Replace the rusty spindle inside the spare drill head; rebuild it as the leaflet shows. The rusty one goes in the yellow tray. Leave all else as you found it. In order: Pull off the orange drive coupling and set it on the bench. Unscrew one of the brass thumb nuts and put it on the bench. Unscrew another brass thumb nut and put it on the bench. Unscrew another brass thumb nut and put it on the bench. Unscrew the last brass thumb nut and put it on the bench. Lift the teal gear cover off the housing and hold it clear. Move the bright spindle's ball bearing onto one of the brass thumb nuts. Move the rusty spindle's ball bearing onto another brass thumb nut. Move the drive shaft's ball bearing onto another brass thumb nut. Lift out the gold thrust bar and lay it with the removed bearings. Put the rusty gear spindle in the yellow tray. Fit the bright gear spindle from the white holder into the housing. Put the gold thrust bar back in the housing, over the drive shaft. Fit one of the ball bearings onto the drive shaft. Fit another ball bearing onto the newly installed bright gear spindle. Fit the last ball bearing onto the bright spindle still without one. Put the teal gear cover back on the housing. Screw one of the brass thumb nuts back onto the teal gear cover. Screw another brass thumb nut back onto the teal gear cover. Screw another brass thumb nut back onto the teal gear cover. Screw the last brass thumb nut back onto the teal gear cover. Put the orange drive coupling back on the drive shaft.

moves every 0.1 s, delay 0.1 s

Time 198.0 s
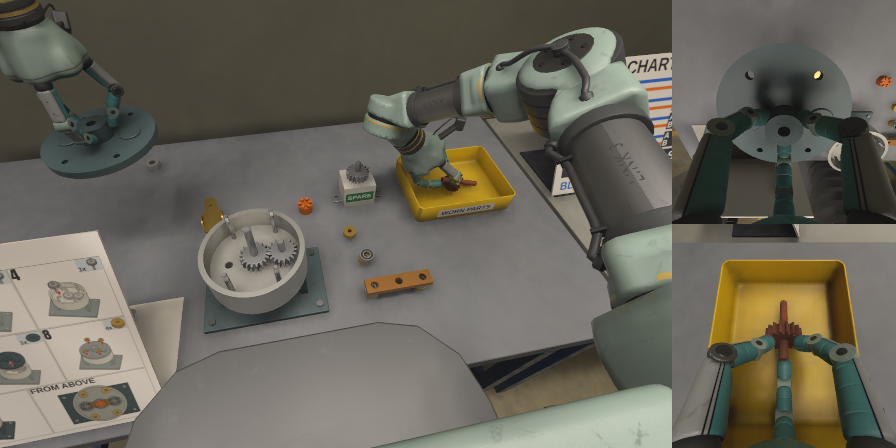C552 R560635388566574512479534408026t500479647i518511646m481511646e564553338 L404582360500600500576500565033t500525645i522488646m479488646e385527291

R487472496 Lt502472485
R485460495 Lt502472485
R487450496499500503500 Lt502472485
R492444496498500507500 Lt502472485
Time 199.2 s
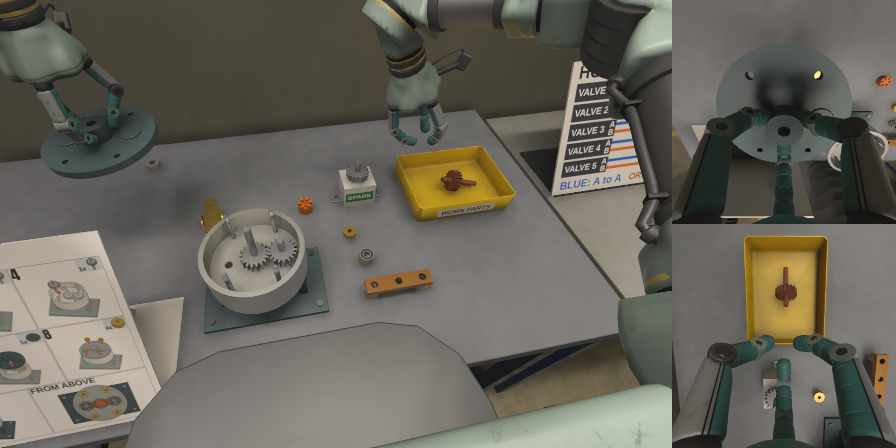C552 R536605385530595505469514406026t500479647i518511646m482510646e569535334 L404582360500600500576500565033t500525645i522488646m479488646e385527291

R447500494497500524500 Lt502472485
R447502494497500521500 Lt502472485
R453507494498500516500 Lt502472485
R464513496 Lt502472485
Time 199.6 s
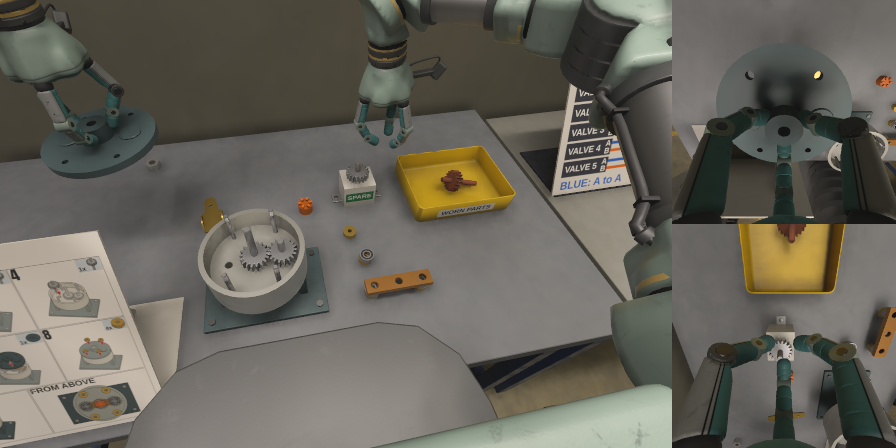C552 R518605384506600501467503406026t500479647i518511646m482510646e566540336 L404582360500600500576500565033t500525645i522488646m479488646e385527291

R477515497 Lt502472485
Lt502472485
Lt502472485
Lt502472485
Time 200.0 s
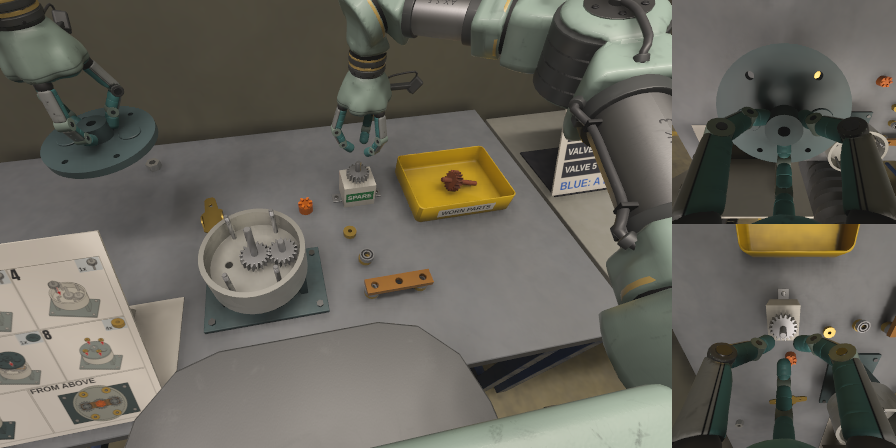C552 R510610383500600500467500406026t500479647i518511646m482510646e564543337 L404582360500600500576500565033t500525645i522488646m479488646e385527291

Lt502472485
R501499498 Lt502472485
R501501499 Lt502472485
R501507499 Lt502472485
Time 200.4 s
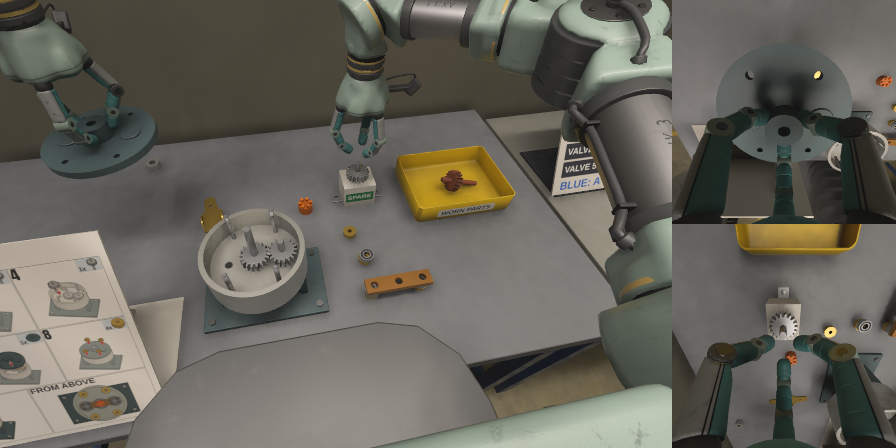C552 R509610383500600500467500406026t500479647i518511646m482510646e564544337 L404582360500600500576500565033t500525645i522488646m479488646e385527291

R501514499 Lt502472485
R501520499 Lt502472485
R501522499 Lt502472485
R501523499 Lt502472485
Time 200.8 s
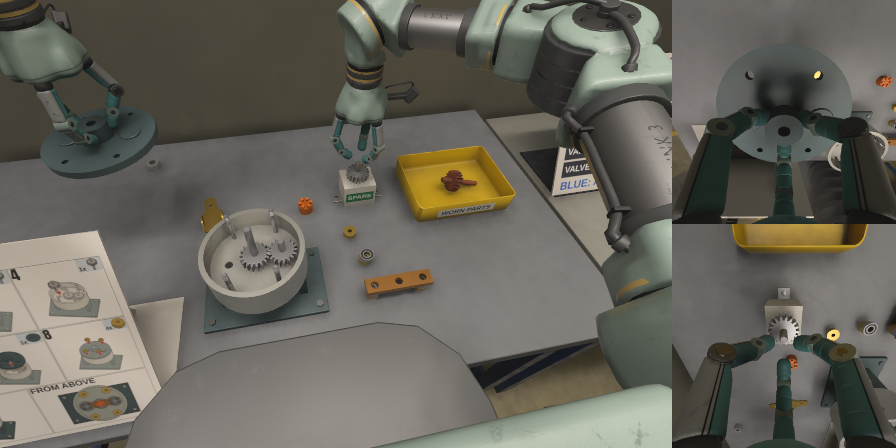C552 R509616384500600500467500406026t500479647i518511646m482510646e563547337 L404582360500600500576500565033t500525645i522488646m479488646e385527291

R501521499 Lt502472485i466524472
R501514499 Lt502472485
Lt502472485
Lt502472485
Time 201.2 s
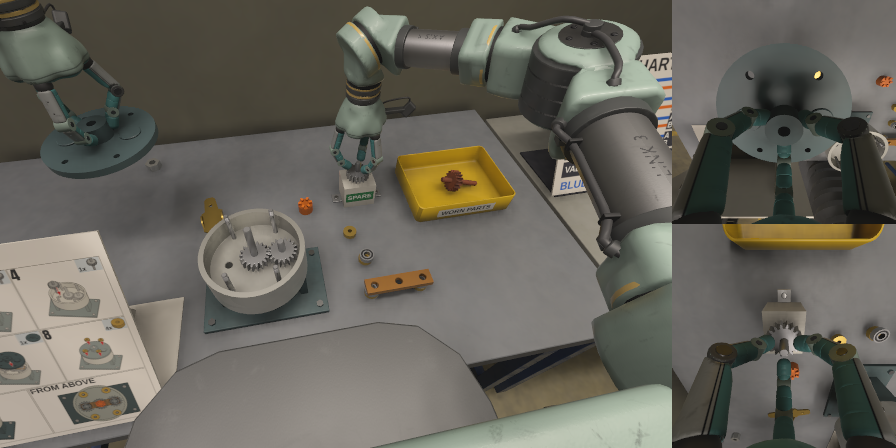C552 R509621384500600500467500406026t500479647i518511646m482510646e563551338 L404582360500600500576500565033t500525645i522488646m479488646e385527291

Lt502472485
Lt502472485
Lt502472485
Rt500505500i496497500m504498500 Lt502472485
Lt502472485
Rt500505500i496497500m504498500 Lt502472485
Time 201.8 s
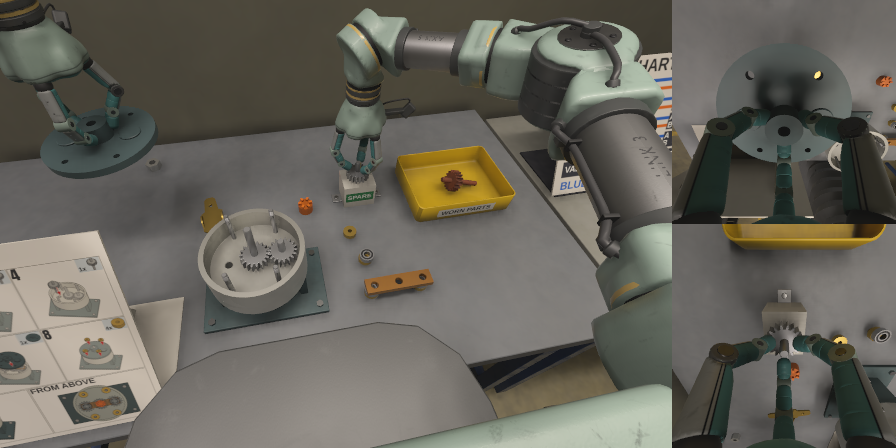C552 R509621384500600500467500406019t500483647i515509647m484509646e563551338 L404582360500600500576500565033t500525645i522488646m479488646e385527291

Rt500505500i496497500m504498500 Lt502472485
Rt500505500i496498500m504498500 Lt502472485
Rt500505500i496498500m504498500 Lt502472485
Rt500501500i499500500m504498500 Lt502472485
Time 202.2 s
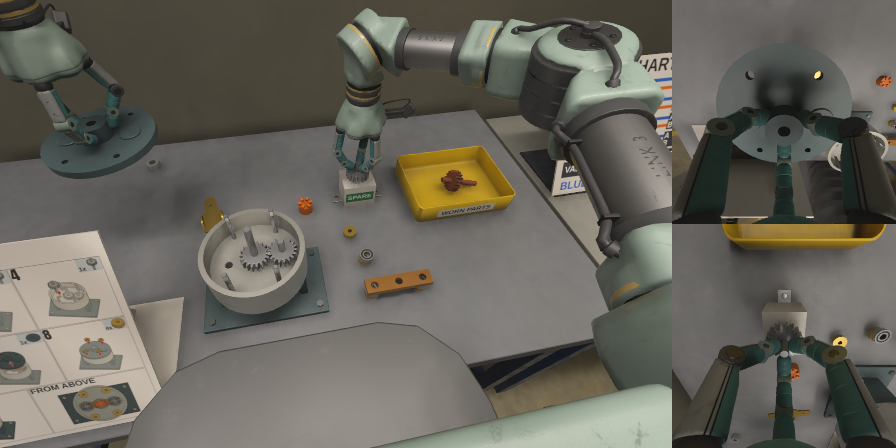C552 R509621384500600500467500406010t500488647i512507647m489507646e563551338 L404582360500600500576500565033t500525645i522488646m479488646e385527291

R501499498m504498500 Lt502472485
Rt500503499i498498499m501499500 Lt502472485
Rt500511495i488493493m510494494 Lt502472485
Rt500517491i480488488m517490488 Lt502472485
Rt500517490i480488487m518490487 Lt502472485
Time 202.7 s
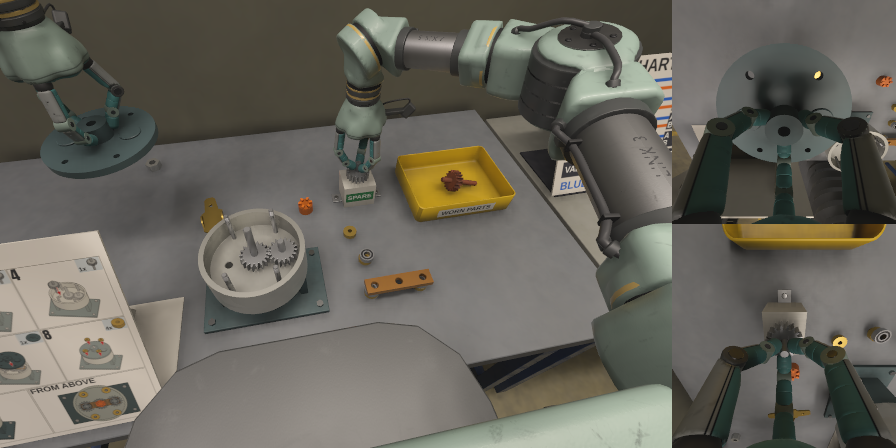C552 R509622384500600500467500406006t500489647i510507646m491505646e563551338 L404582360500600500576500565033t500525645i522488646m479488646e385527291

R501496498 Lt502472485
R501492498i481488487m518489488 Lt502472485
R501489498i480487486m518489487 Lt502472485
R501486498t500518489i478486484m520488485 Lt502472485
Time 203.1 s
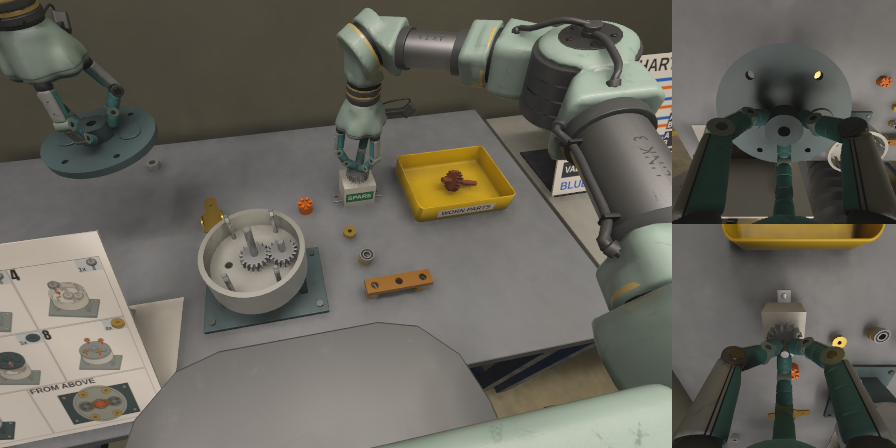C552 R509621383500600500467500406006t500490646i510507646m491505646e563550337 L404582360500600500576500565033t500525645i522488646m479488646e385527291

R501480498t500520488i476484482m523487483 Lt502472485
R501472498t500521487i475484480m524486481 Lt502472485
R501460498 Lt502472485
R501447499 Lt502472485
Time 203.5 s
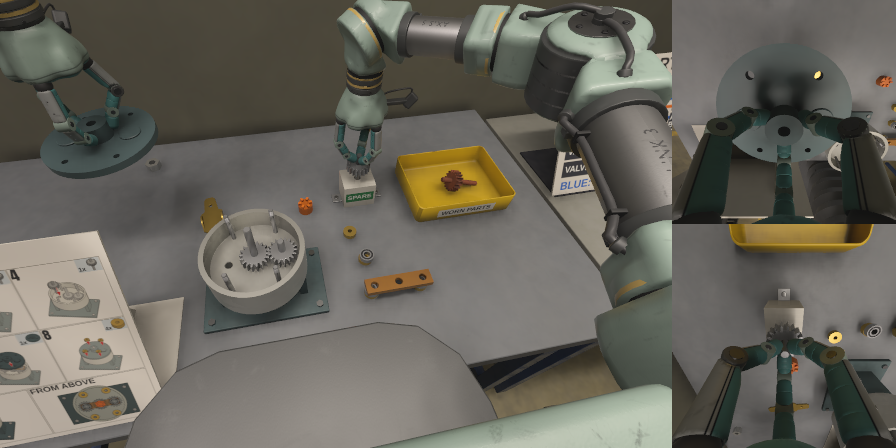C552 R509613383500600500467500406005t500490646i510506646m492505646e563546337 L404582359500600500576500565033t500525645i522488646m479488646e385527291

R501438498 Lt502472485
R500432498 Lt502472485
R498431495500499500500 Lt502472485
R495432491 Lt502472485
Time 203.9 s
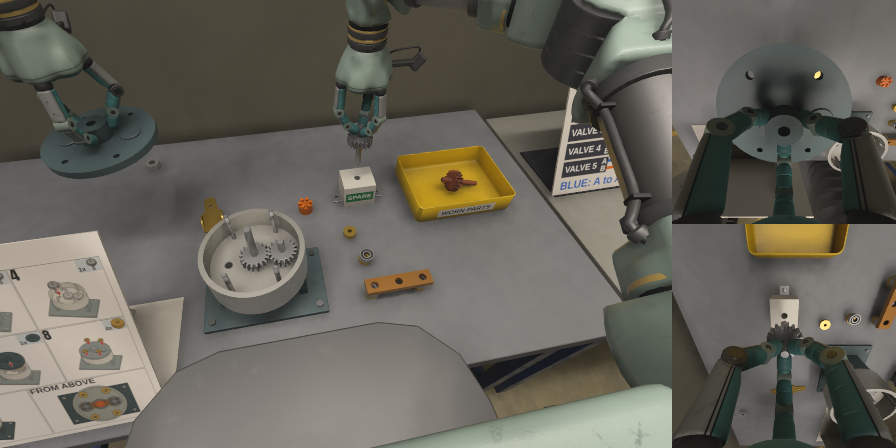C552 R509593384500600500467500406005t500490646i510506646m492505646e562533335 L404582359500600500576500565033t500525645i522488646m479488646e385527291

R488437482499498500500 Lt502472485
R479444473 Lt502472485
R470456463500498500500 Lt502472485
R463470456500498500500 Lt502472485
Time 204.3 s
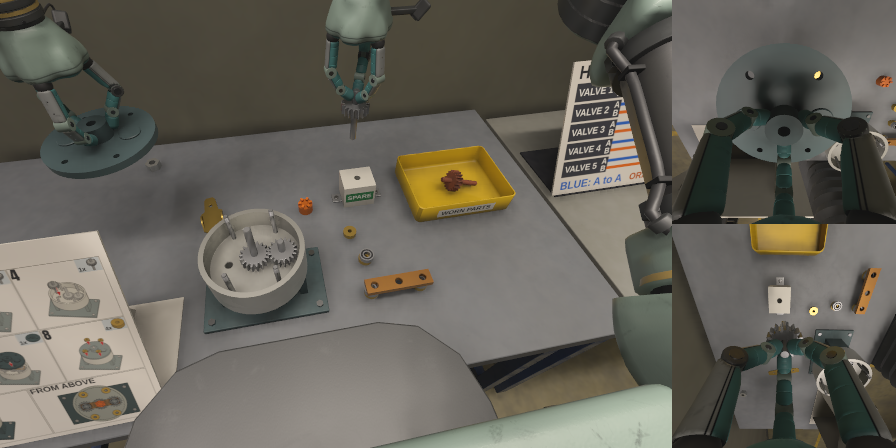C552 R503575377500600500469500405005t500490646i510506646m492505646e559522332 L404582360500600500576500565033t500525645i522488646m479488646e385527291

R459483452500498500500 Lt502472485
R457492450500498500500 Lt502472485
R456496449500498500500e476502501 Lt502472485
R456498448500498500500e473502501 Lt502472485
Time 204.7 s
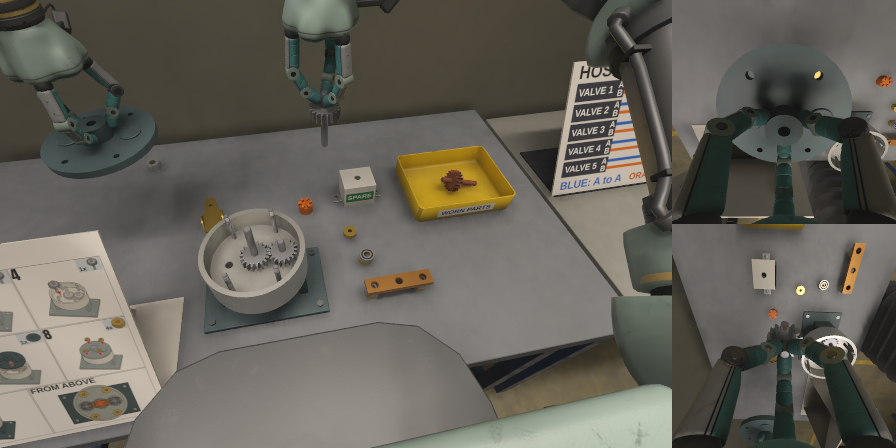C552 R489571362500600500471500404005t500490646i510506646m492505646e553519331 L404582360500600500576500565033t500525645i522488646m479488646e385527291

R456498448e470503501 Lt502472485
R456498448500498501500 Lt502472485
R456498448 Lt502472485
R456498448499498501500 Lt502472485
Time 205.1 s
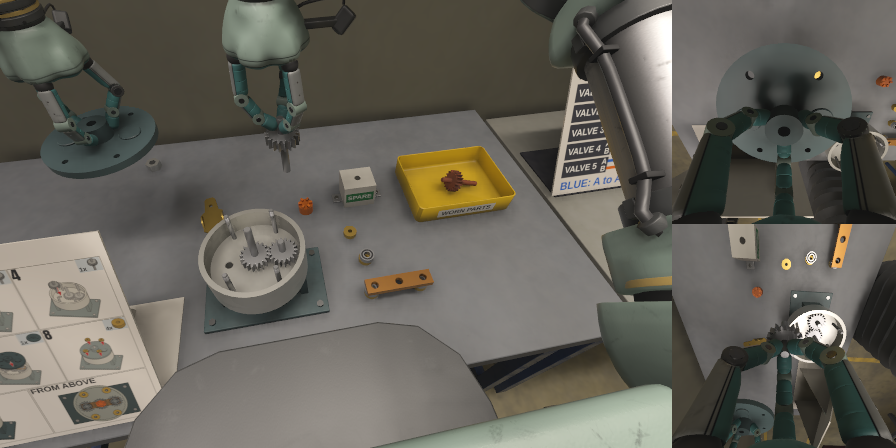C552 R475572346500600501473501404005t500490646i510506646m492505646e544519331 L404582360500600500576500565033t500525645i522488646m479488646e385527291

R457498448499498500500 Lt502472485m529515481
R457499448499498500500i476483481m523486482 Lt502472485
R460506452500498500500 Lt502472485
R466519458500498501500 Lt502472485
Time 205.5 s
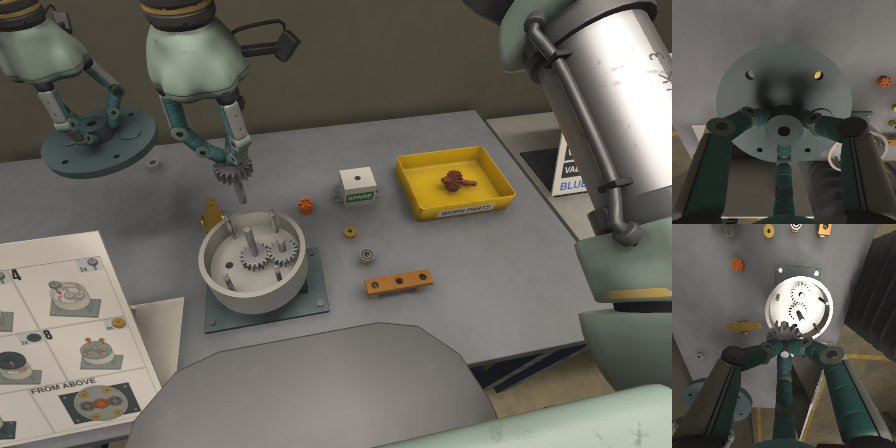C552 R460572330500600500475500403005t500490646i510506646m492505646e531519329 L405582360500600500576500565033t500525645i522488646m480488646e385527291

R476536470 Lt502472485
R487550482 Lt502472485
R495554492 Lt502472485
R500549497 Lt502472485
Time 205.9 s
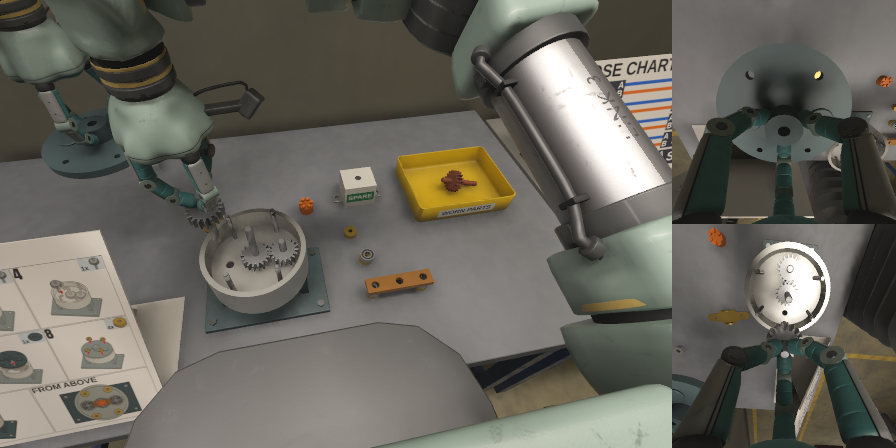C552 R454586323500600500476500403005t500490646i510506646m492505646e524528331 L405582360500600500576500565033t500525645i522488646m480488646e385527292

R501535498 Lt502472485
R502519498 Lt502472485
Lt502472485
Lt502472485
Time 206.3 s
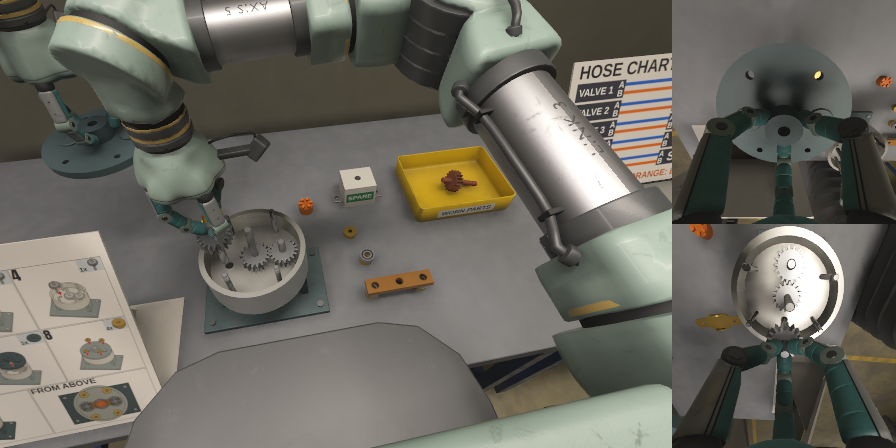C552 R454596322500600500476500403005t500490646i510506646m492505646e524534332 L405582360500600500576500565033t500525645i522488646m480488646e385527291

Lt502472485
Lt502472485
Lt502472485
Lt502472485
Lt502472485
R502498499 Lt502472485
Lt502472485i465523472
Lt502472485
Lt502472485
Lt502472485
Lt502472485
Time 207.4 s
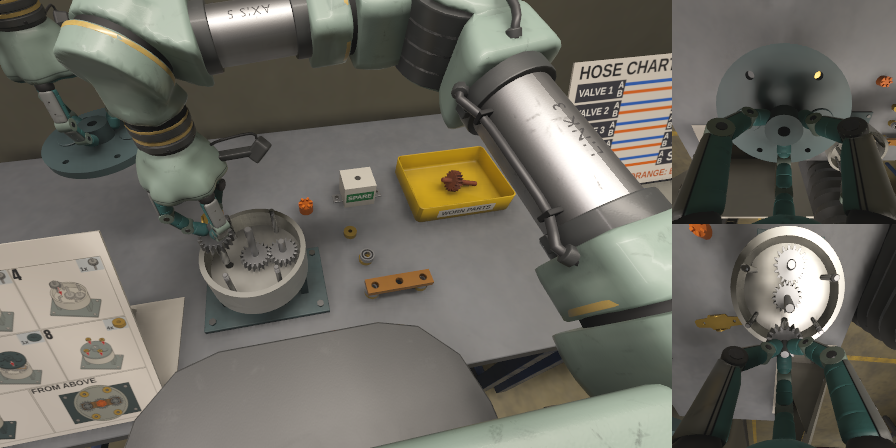C552 R454596323500600500476500403005t500490646i510506646m492505646e524535332 L405582360500600500576500565033t500525645i522488646m480488646e385527291

Lt502472485
Lt502472485
R502498498 Lt502472485
R502499498 Lt502472485
R502500498 Lt502472485
R501502499 Lt502472485
R501504499 Lt502472485
R501505499 Lt502472485
R502506498 Lt502472485
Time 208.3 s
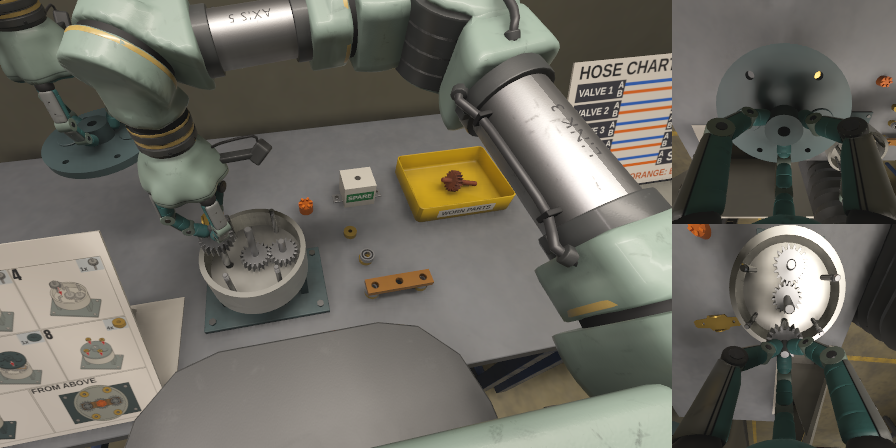C552 R454597323500600500476500403005t500490646i510506646m492505646e524536333 L405582360500600500576500565033t500525645i522488646m480488646e385527291

R502506498 Lt502472485
R502506498 Lt502472485
R502505499 Lt502472485
R502505499t501521488i476482481 Lt502472485
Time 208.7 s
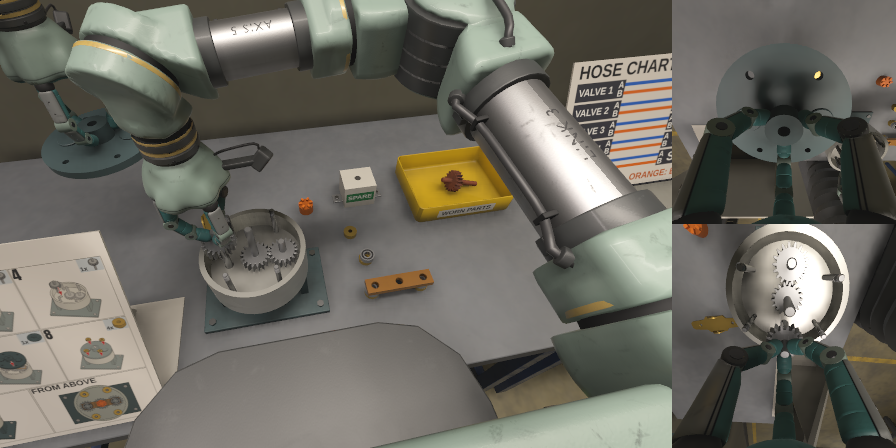C552 R454600323500600500476500403005t500490646i510506646m492505646e524537333 L405582360500600500576500565033t500525645i522488646m480488646e385527291

R501505498 Lt502472485
R501505498 Lt502472485
R501505498 Lt502472485
R502505499 Lt502472485
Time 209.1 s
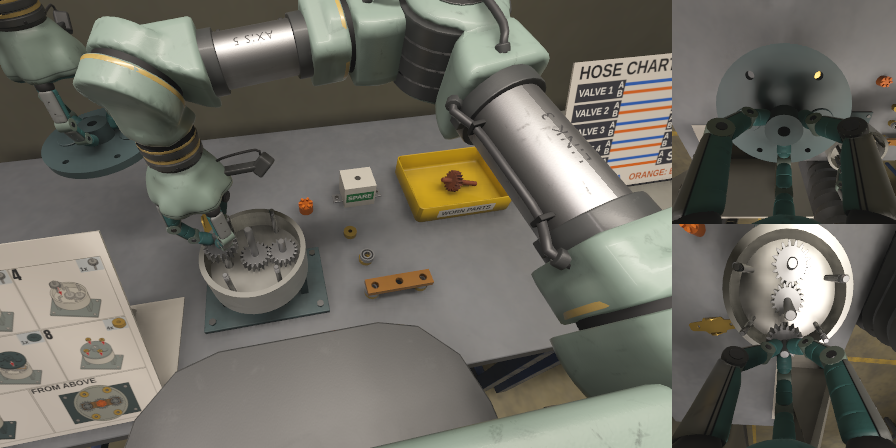C552 R454602323500600500476500403005t500490647i510506646m492505646e524539333 L405582360500600500576500565033t500525645i522488646m480488646e385527291

R502506499 Lt502472485
R502506499 Lt502472485
R501505499 Lt502472485
R501505499 Lt502472485
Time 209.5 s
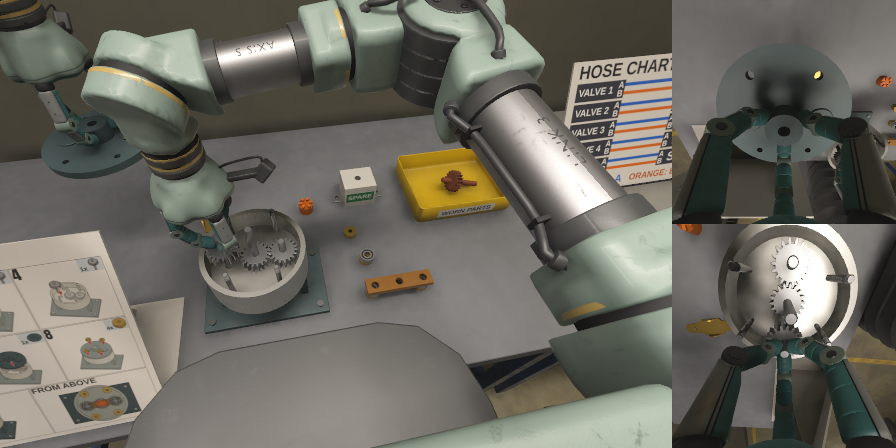C552 R454605323500600500476500403005t500490647i510506646m492505646e524541334 L405582360500600500576500565033t500525645i522488646m480488646e385527291

R501505498 Lt502472485
R502506498 Lt502472485
R502506498 Lt502472485
R502506499 Lt502472485
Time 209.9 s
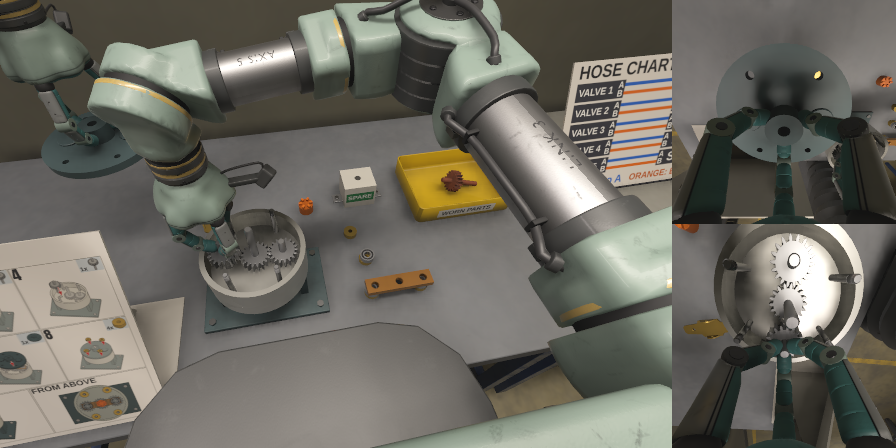C552 R454607323500600500476500403005t500490647i510506646m492505646e524542334 L405582360500600500576500565033t500525645i522488646m480488646e385527291

R501505499 Lt502472485
R501505499 Lt502472485
R501505498t501521487 Lt502472485
R501505498 Lt502472485
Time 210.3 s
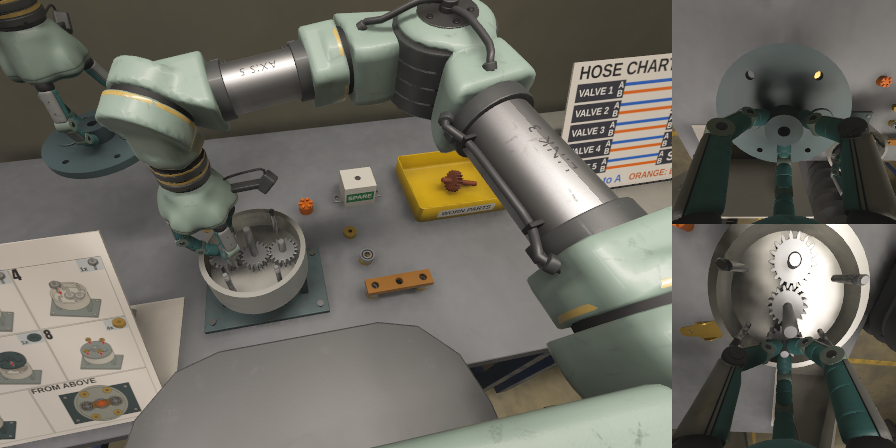C552 R454610323500600500476500403005t500490647i510506646m492505646e523544334 L405582360500600500576500565033t500525645i522488646m480488646e385527291

R501505498 Lt502472485
R502505499 Lt502472485
R502503499 Lt502472485
Lt502472485
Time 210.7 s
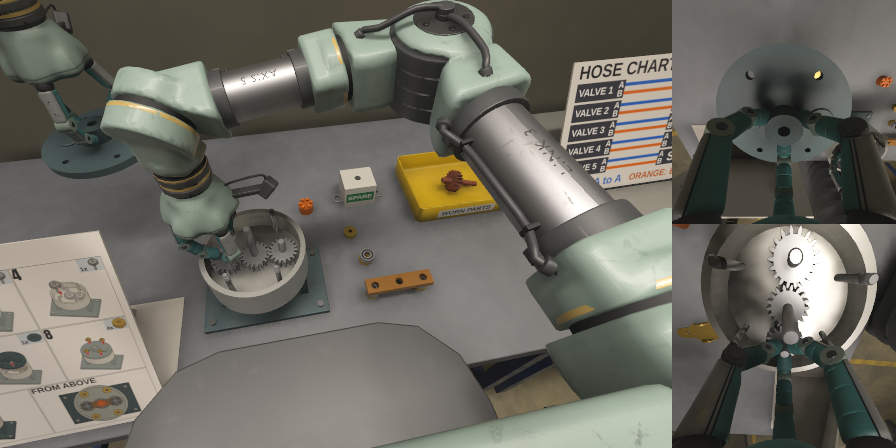C552 R454612323500600500476500403005t500490647i510506646m492505646e523545334 L405582360500600500576500565033t500525645i522488646m480488646e385527291

Lt502472485
R502498499 Lt502472485
Lt502472485
Lt502472485
Lt502472485
Rt501521487 Lt502472485
Rt501521487 Lt502472485
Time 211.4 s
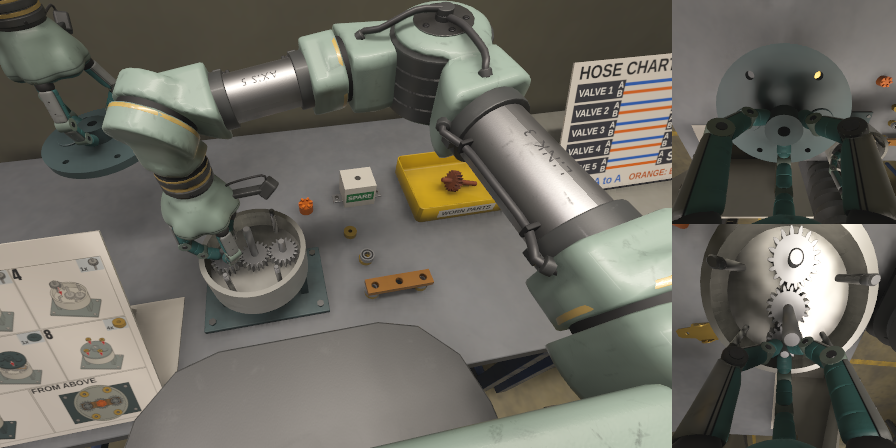C552 R454612323500600500476500403006t500489647i510506646m491505646e523545334 L405582360500600500576500565033t500525645i522488646m480488646e385527291

Rt501513493i484489490m515491491 Lt502472485
Rt500502499i497498499m503498499 Lt502472485
Rt500499500i501500500m499501500 Lt502472485
Rt500498500i502501500m498501500 Lt502472485
Rt500497499i503501499m497501499 Lt502472485
Rt500494499i505503499m495503499 Lt502472485
Rt500492500i506504500m493504500 Lt502472485
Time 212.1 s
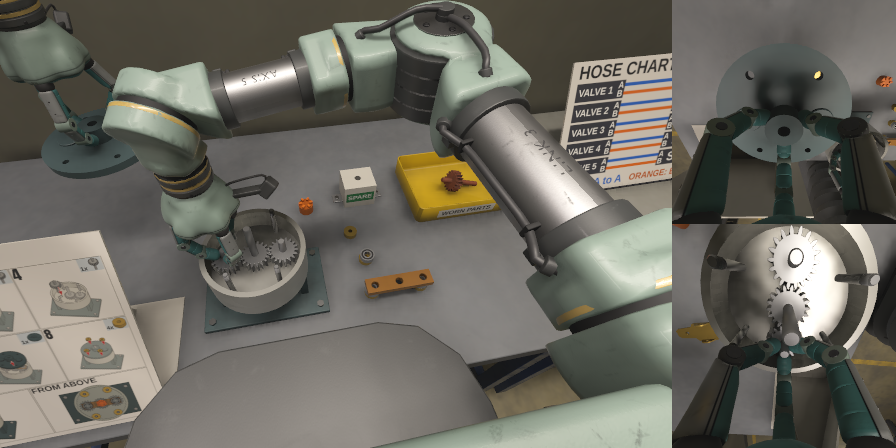C552 R454612323500600500476500403012t500486646i513507646m488507646e523545334 L405582360500600500576500565033t500525645i522488646m480488646e385527291

Ri504503501 Lt502472485
Rt500497500 Lt502472485
Ri501500500 Lt502472485
Lt502472485
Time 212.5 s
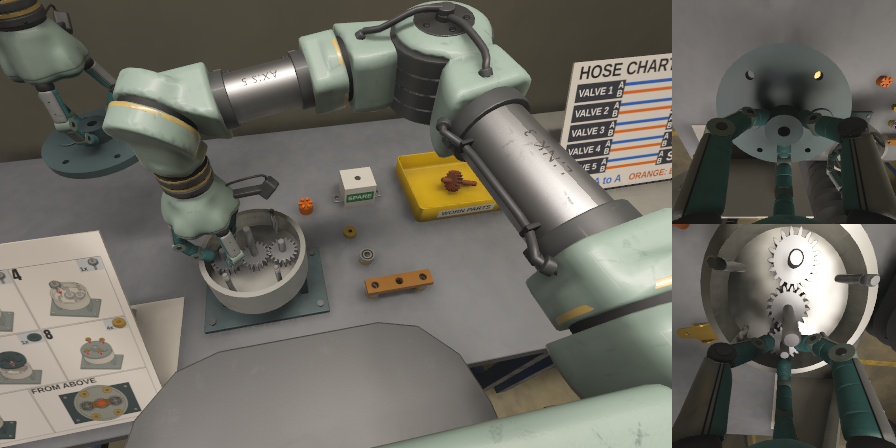C552 R454612323500600500476500403026t500479646i518510647m482510646e523545334 L405582360500600500576500565033t500525645i522488646m480488646e385527291

R501498498m499500501 Lt502472485
R501493498 Lt502472485
R501482498 Lt502472485
R503467499 Lt502472485
R507451499 Lt502472485
R519445499500499500500 Lt502472485
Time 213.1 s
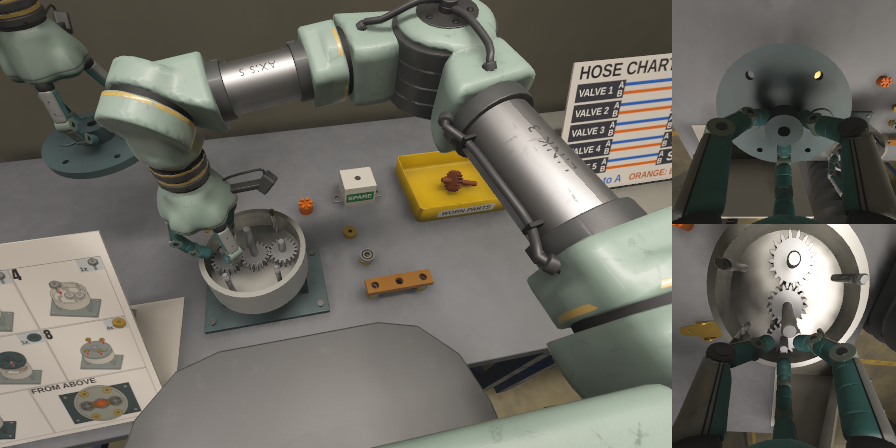C552 R454606323500600500476500403026t500479646i518510646m481510647e524540333 L405582360500600500576500565033t500525645i522488646m480488646e385527291

R541456498501497499500 Lt502472485
R561472498501494499500 Lt502472485
R575486498502491499500 Lt502472485
R581494498502489500500 Lt502472485m529516481
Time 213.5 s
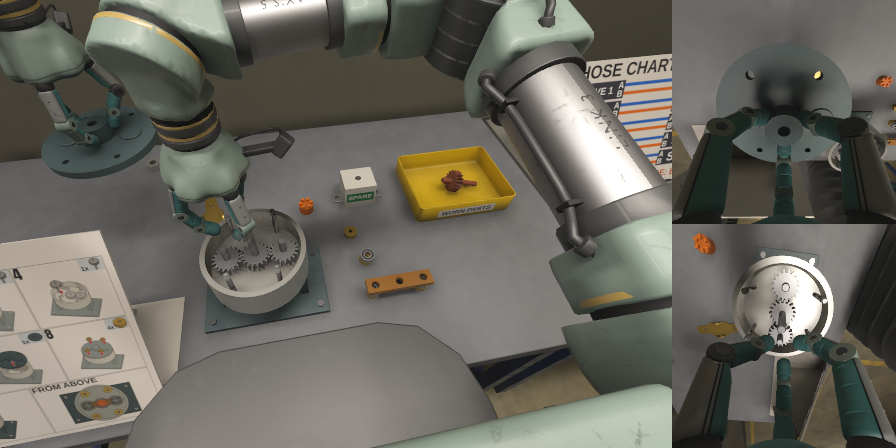C552 R467593323500600501480501402026t500479646i518510646m481510647e539531335 L405582360500600500576500565033t500525645i522488646m480488646e385527292

R582497498502488500500 Lt502472485
R581499497502488499500 Lt502472485
R581502497502488499500 Lt502472485
R579507497502488499500 Lt502472485
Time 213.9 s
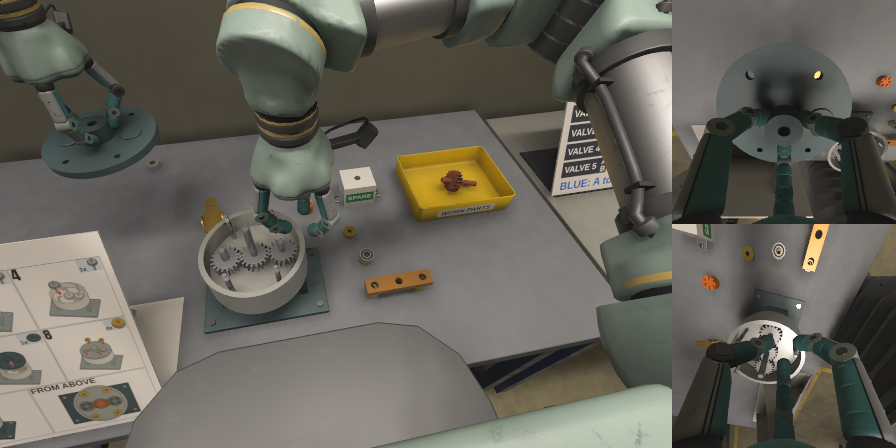C552 R492592322500600504492504400026t500479646i518510646m481510647e564530334 L404582360500600500576500565033t500525645i522488646m479488646e385527291

R577518498502488499500 Lt502472485
R570531498502488499500 Lt502472485
R559547498502488499500 Lt502472485
R545559498502488500500 Lt502472485
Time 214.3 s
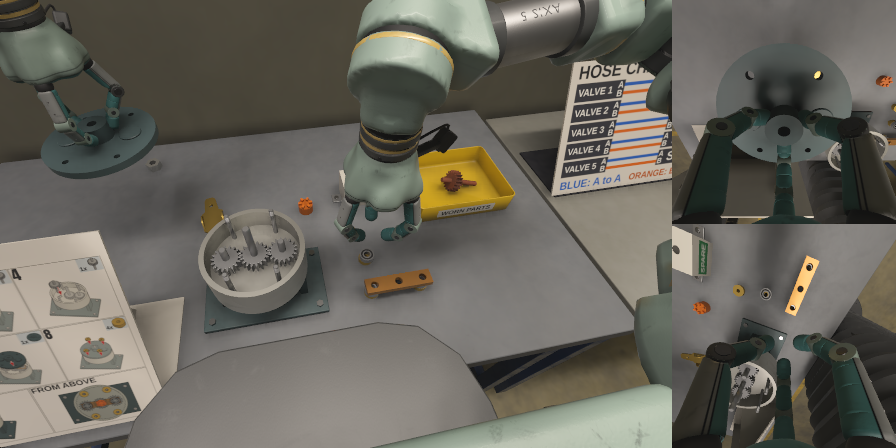C552 R516599322499600506506506400026t500479646i518510646m481510647e587535329 L404582360500600500576500565033t500525645i522488646m479488646e385527291

R530566497501490500500 Lt502472485
R518564497501492500500 Lt502472485
R509555498 Lt502472485
R504540498 Lt502472485
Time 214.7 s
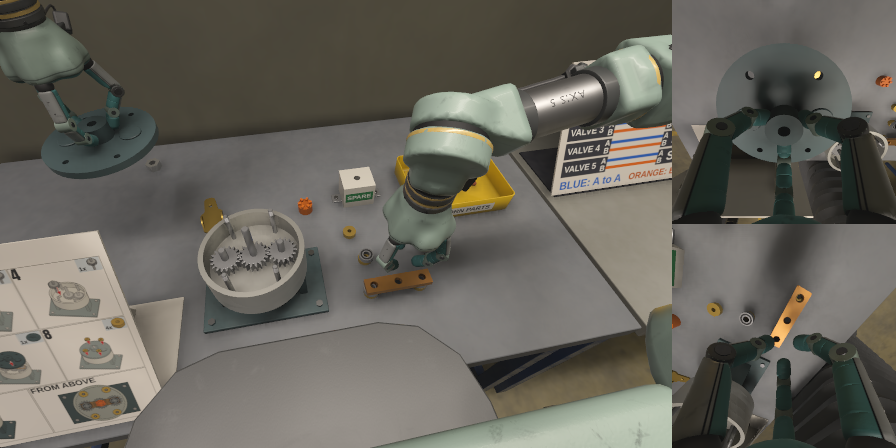C552 R525619322499600507517507402026t500479646i518510646m481510647e594549327 L404582360500600500576500565033t500525645i522488646m479488646e384527291

R502523498 Lt502472485
R501510498 Lt502472485
Lt502472485
Lt502472485
